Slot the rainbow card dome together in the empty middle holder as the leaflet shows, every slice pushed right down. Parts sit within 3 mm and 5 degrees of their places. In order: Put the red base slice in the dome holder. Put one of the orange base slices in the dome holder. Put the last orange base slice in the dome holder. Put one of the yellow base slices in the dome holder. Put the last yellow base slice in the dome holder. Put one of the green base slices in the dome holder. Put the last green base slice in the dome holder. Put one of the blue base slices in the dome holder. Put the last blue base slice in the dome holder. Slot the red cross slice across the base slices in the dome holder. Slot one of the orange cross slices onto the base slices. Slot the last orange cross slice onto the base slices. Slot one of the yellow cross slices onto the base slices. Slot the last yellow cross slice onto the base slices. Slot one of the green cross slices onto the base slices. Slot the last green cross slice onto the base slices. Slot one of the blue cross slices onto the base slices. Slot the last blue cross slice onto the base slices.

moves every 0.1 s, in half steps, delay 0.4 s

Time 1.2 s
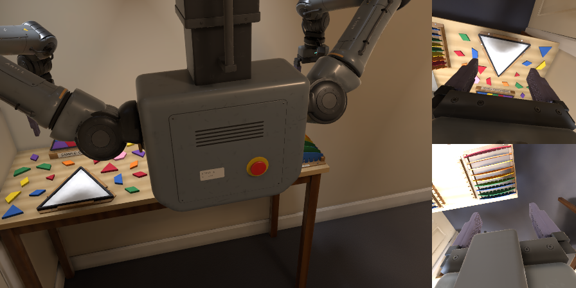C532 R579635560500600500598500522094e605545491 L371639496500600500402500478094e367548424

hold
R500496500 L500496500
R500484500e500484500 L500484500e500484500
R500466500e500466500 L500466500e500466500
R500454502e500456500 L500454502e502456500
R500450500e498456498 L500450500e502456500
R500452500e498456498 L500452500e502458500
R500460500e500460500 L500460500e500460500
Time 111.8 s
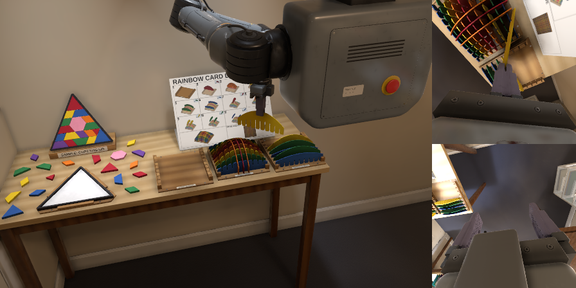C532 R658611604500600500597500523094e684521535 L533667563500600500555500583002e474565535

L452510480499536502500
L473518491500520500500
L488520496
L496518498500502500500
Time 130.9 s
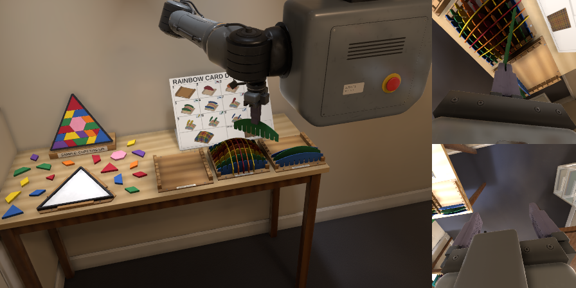C532 R658611604500600500597500523094e684521535 L527670554500600500564500577002e469568532

L453524496500532500500
L475538496500516500500
L492534498
L499520502502502501500
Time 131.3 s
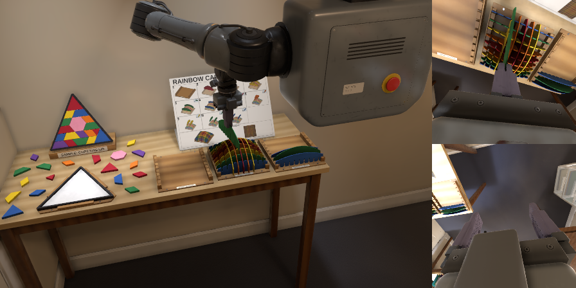C532 R658611604500600500597500523094e684521535 L505671550500600500593500538002e451564516

L501508503
L500502500
hold
hold
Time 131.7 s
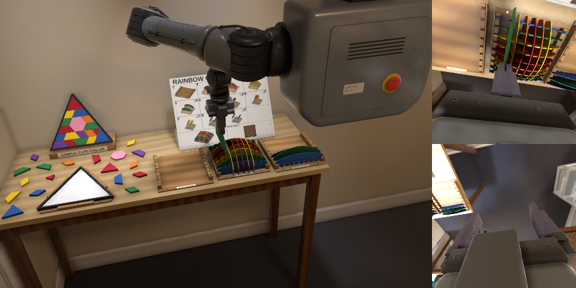C532 R658611604500600500597500523094e684521535 L498677550500600500598500522002e448567513

L500508500
L500518500
L500534500
L500544500
L502546501e500542500
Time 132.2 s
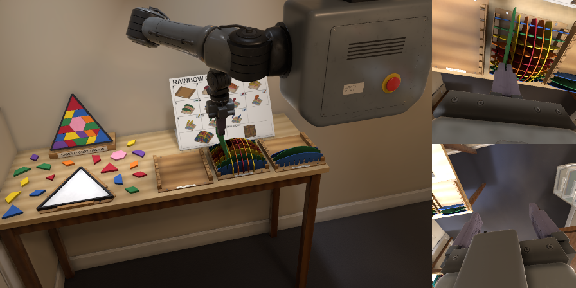C532 R658611604500600500597500523094e684521535 L498678550500600500598500522002e448568513

L500540500e497548494
L498528499
L500514500
hold
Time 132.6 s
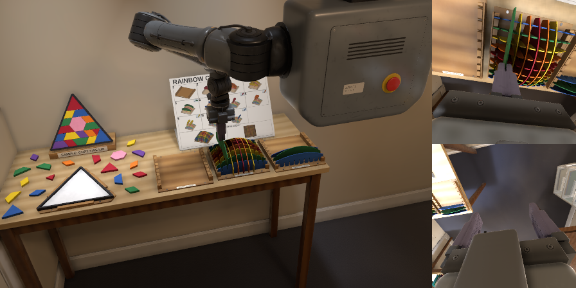C532 R658611604500600500597500523094e684521535 L498685550500600500598500522002e450572514

hold
hold
hold
L500500500500500500510
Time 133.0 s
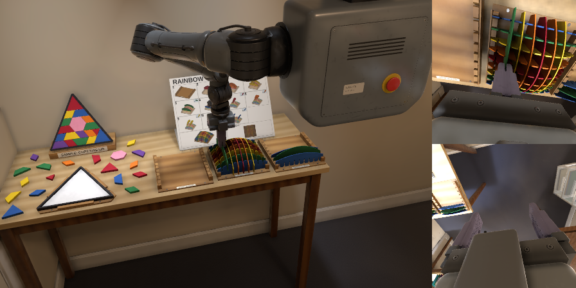C532 R658611604500600500597500523094e684521535 L498691550500600500598500522002e449579514

L500500500500500500507
hold
hold
hold
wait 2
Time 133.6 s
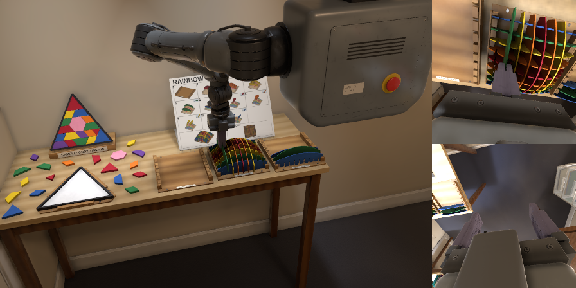C532 R658611604500600500597500523094e684521535 L498691550500600500598500522002e449579514

hold
L500494500500498500500
L500488500500492500503
L498488499500470500500
L500494500498442499500
L500498500498422499500
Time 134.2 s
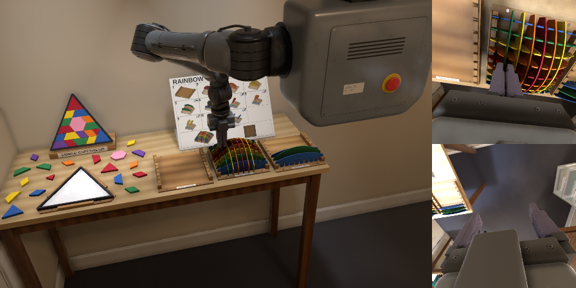C532 R658611604500600500597500523094e684521535 L498691550500600500598500522007e449579514

L500498500500410500500e494514490
L498500499500406500500
L498500499500404500500e498510495
L500500500500404500500
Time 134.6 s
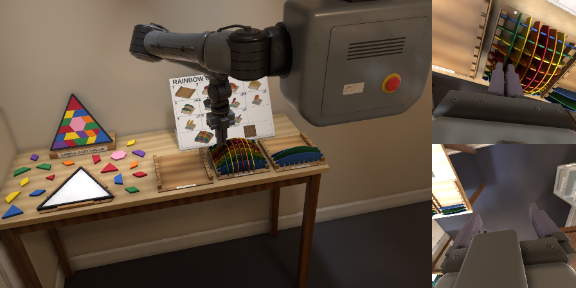C532 R658611604500600500597500523094e684521535 L498689550500600500590500544010e448580513

L499500502500408500500
L498504499500424500500
L498510499500446500500
L500520500500472500500
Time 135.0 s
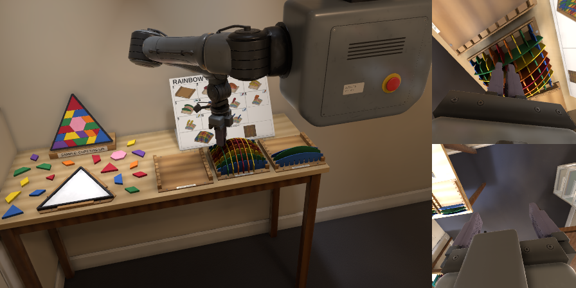C532 R658611604500600500597500523094e684521535 L497689550500600500539500592010e447582511

L502526501500492500500
L502520501
L500512500
hold
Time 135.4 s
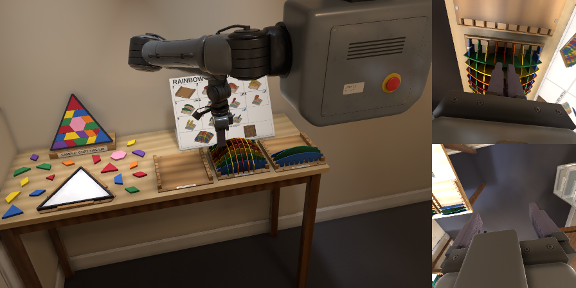C532 R658611604500600500597500523094e684520535 L497690550500600500482500598010e447586509

hold
hold
L498492499
L498480499
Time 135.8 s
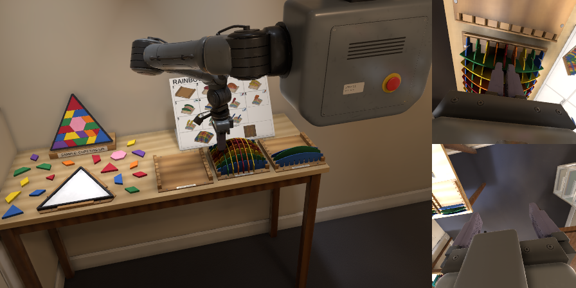C532 R658611604500600500597500523094e684520535 L497694550500600500478500598010e448588509

L502464501e496478500
L506456501e498474504
L525468499e510484516
L550488499
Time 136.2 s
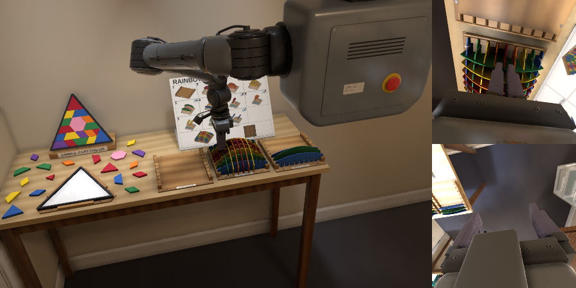C532 R658611604500600500597500523094e684521536 L497693549500600500478500598010e447588509

L581498499
L605500498
L619500496
L623500496e587512575
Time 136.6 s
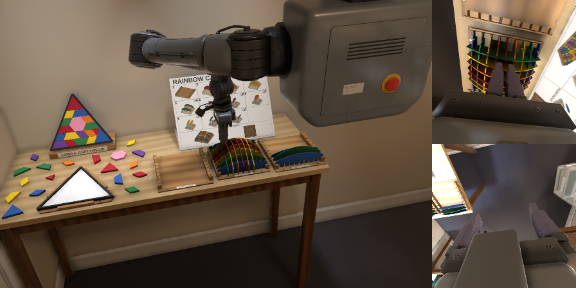C532 R658611604500600500597500523094e684521535 L501686550500600500478500598010e447584510

L623500496e600494577
L621500497e605494568
L621500497e612498558
L619500496e612492549
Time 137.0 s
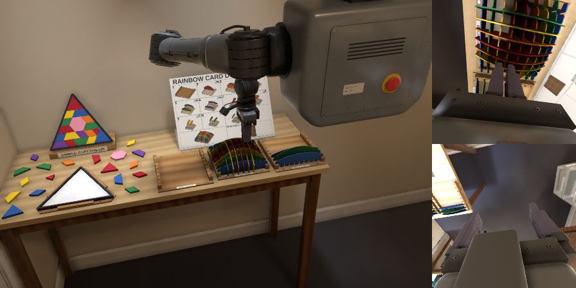C532 R658611604500600500597500523094e684521535 L525686549500600500478500598010e459588523

L606498499e601498535
L589502499e586506522
L563518496
L537532499
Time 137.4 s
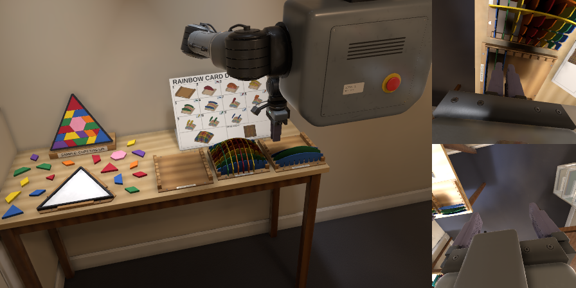C532 R658611604500600500597500523094e684520536 L552686548500600500478500598010e483587538

L516544499
L504550500500500500500
L500536500
L499518502
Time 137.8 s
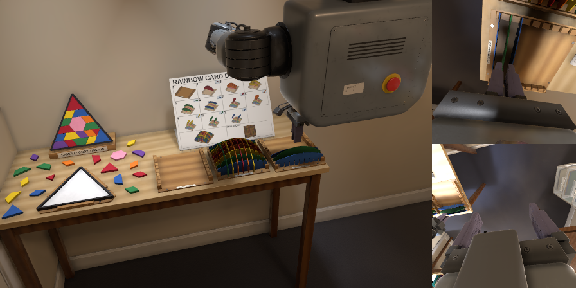C532 R658611604500600500597500523094e684521535 L568687548500600500478500598010e502588544

L497508501
hold
hold
hold
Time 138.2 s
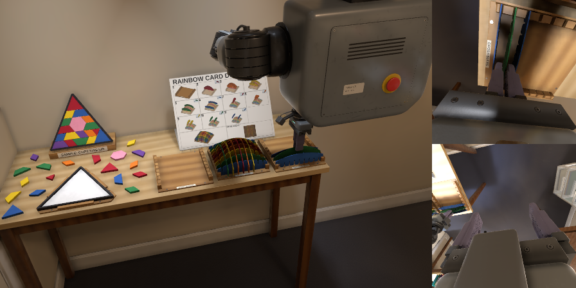C532 R658611604500600500597500523094e684521535 L570697548500600500478500598010e505594543

L500500500500500500490
hold
hold
hold
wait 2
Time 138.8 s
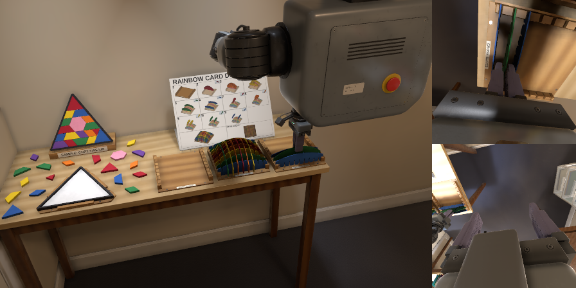C532 R658611604500600500597500523094e684521535 L570698548500600500478500598010e505595543

L500490500
L500476500
L500448500
L497424501500502500500
L487416504500514500500e482432509
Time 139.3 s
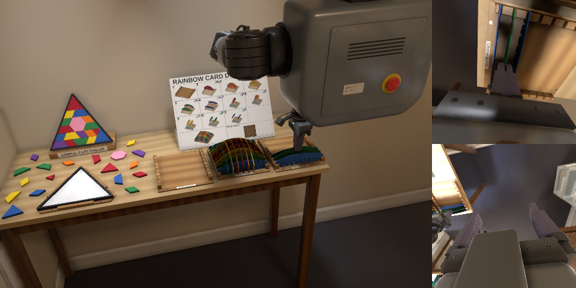C532 R658611604500600500597500523094e684521535 L570698548500600500478500598002e505595543

L473424504497528501500e478414507
L452450509497548501500e466428500
L435476512500566500500e448446491
L424492512500578500500e439468484
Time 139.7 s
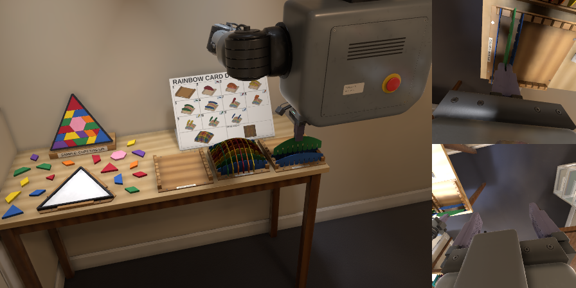C532 R658611604500600500597500523094e684521535 L570684548500600501480500598002e503589544

L424498517500582500500e433478481
L422502516500582500500
L422500516500582500500
L423500514500582500500
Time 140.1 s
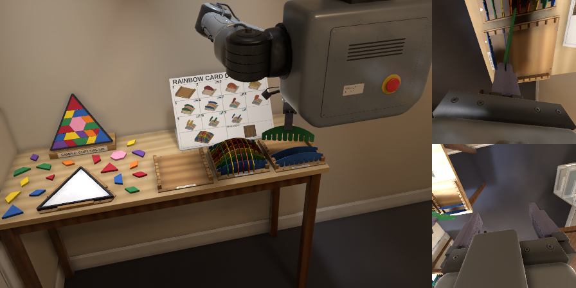C532 R658611604500600500597500523094e684521535 L558675550500600500522500598002e495573544

L426500513500578500500
L436500510500566500500
L452500509500550500500e475478483
L472504506500532500500
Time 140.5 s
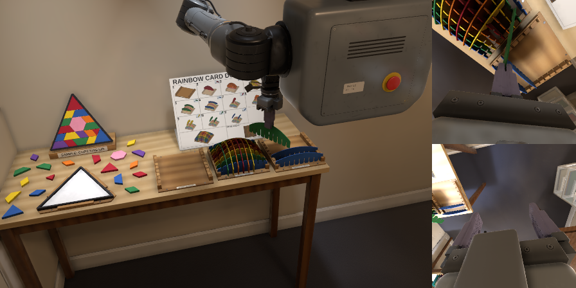C532 R658611604500600500597500523094e684520536 L541675554500600500575500566002e481568539

L487510503500516500500
L495514502
L500516500
L500510500
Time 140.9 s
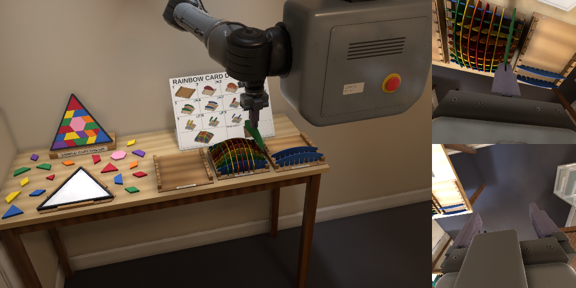C532 R658611604500600500597500523094e684521535 L529675556500600500596500529002e473563534

hold
hold
hold
L500508500
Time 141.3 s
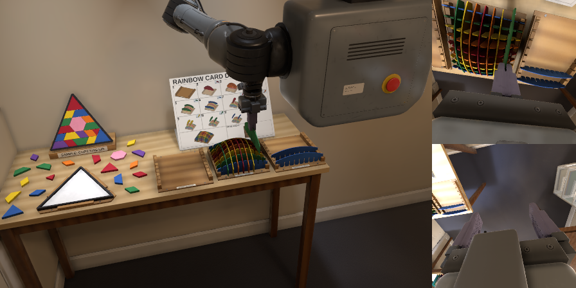C532 R658611604500600500597500523094e684521535 L527678556500600500598500522002e472564534

L500518500
L500532500
L502544501e498540504
L503546499e496550503
Re501506498 L500542500e498540499
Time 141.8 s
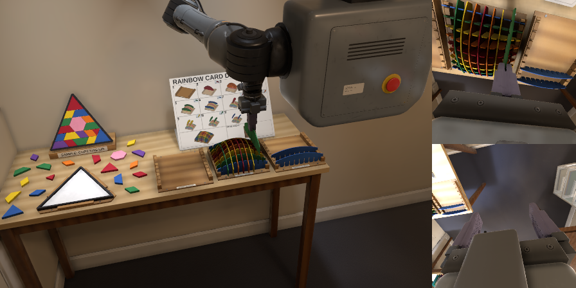C532 R658611604500600500597500523094e684521535 L527679556500600500598500522002e472565534

L498528499
L499512502
hold
hold
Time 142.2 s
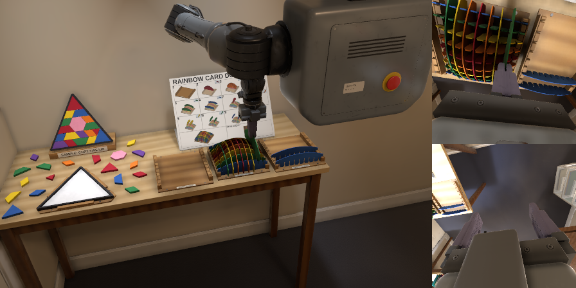C532 R658611604500600500597500523094e684520536 L527686556500600499598500522002e473573535

hold
L500500500501502498510
L500500500500502500507
L500500500500500500500
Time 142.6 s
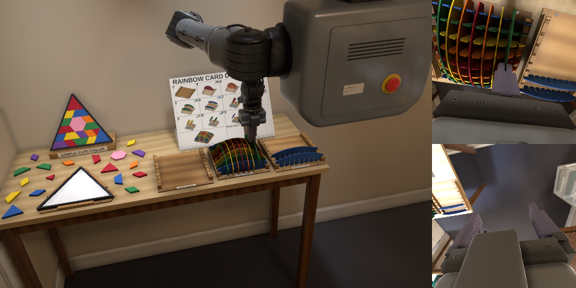C532 R658611604500600500597500523094e684521535 L527691556500600500598500522002e473576535

hold
hold
hold
hold
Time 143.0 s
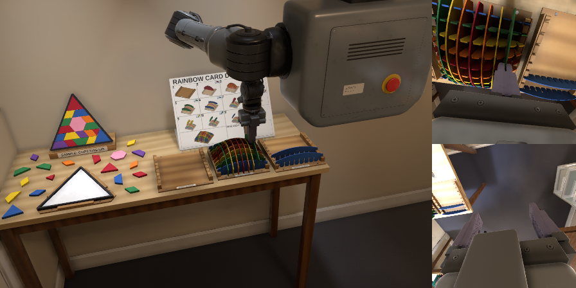C532 R658611604500600500597500523094e684521535 L527691556500600500598500521002e473576535

hold
L500494500500498500500
L500488500500492500503
L500488500500468500500
L502492501500442500500
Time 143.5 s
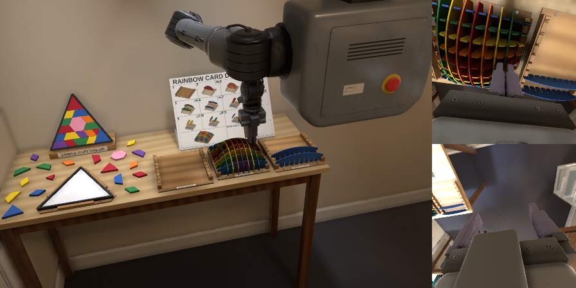C532 R658611604500600500597500523094e684521535 L527691556500600500598500521007e473576534

L501498498499422502500
L500500500500410500500e492518494
L502500501500406500500
L500500500500404500500
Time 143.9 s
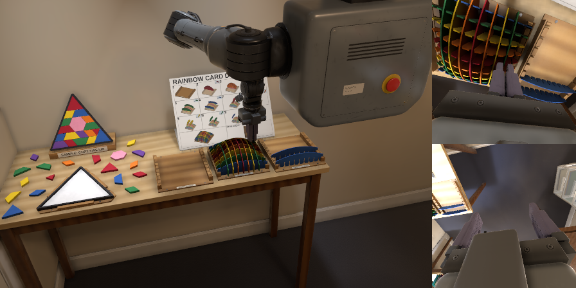C532 R658611604500600500597500523094e684521535 L527689556500600500592500538010e472576534

L502500501500404500500
L500500500498408499500
L502504501500426500500e498518495
L500510500500446500500
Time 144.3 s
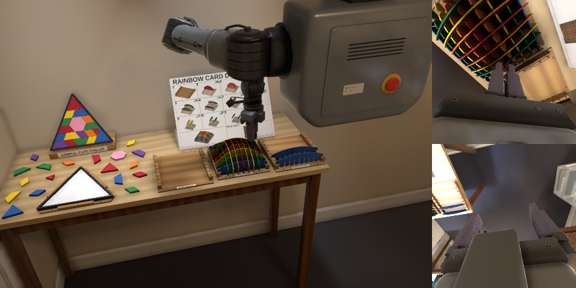C532 R658611604500600500597500523094e684521535 L527689556500600500547500588010e470580532

L503520499500470500500
L500526500
L500520500
L500510500
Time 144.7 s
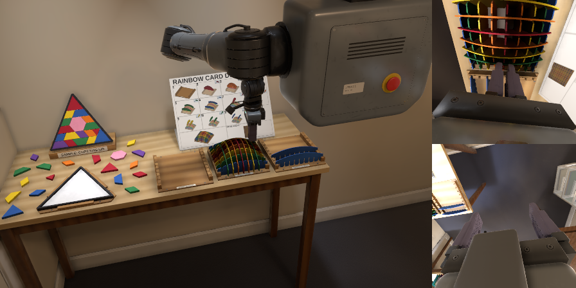C532 R658611604500600500597500523094e684521536 L528690556500600500487500599010e468586530

L500504500
hold
L500504500
hold
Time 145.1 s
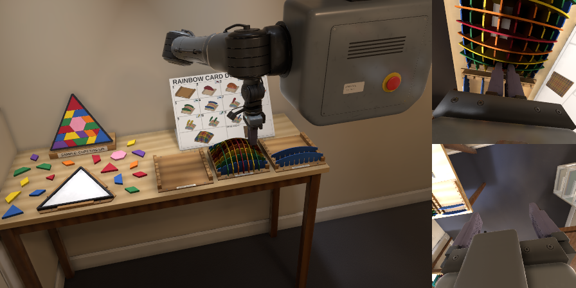C532 R658611604500600500597500523094e685521536 L527694556500600500478500598010e469589530

L500502500
L500492500
L500482500
L500470500
L504466500
L521478499e513482514
L542494497e531494523
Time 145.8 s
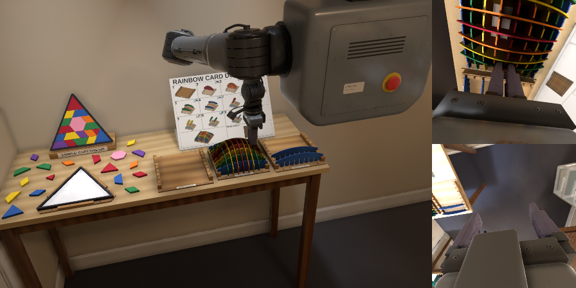C532 R658611604500600500597500523094e685521536 L528693556500600500478500598010e469589530

L573500495
L599500492
L612500493
L612500493
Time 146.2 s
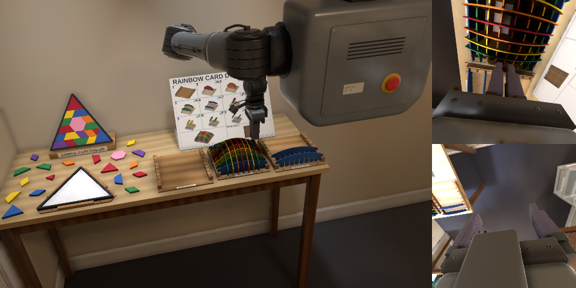C532 R658611604500600500597500523094e684521536 L531688556500600501479499598010e469585531

L600504493
L581510495e577512517
L554528496e557518507
L530548498e538528500
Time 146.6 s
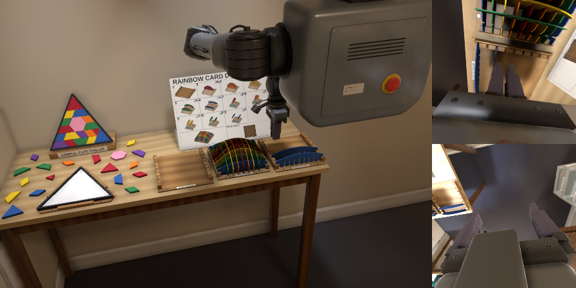C532 R658611604500600500597500523094e684521535 L552688555500600500479500598010e485589539

L514556498
L503552499
L500534500
L499516502
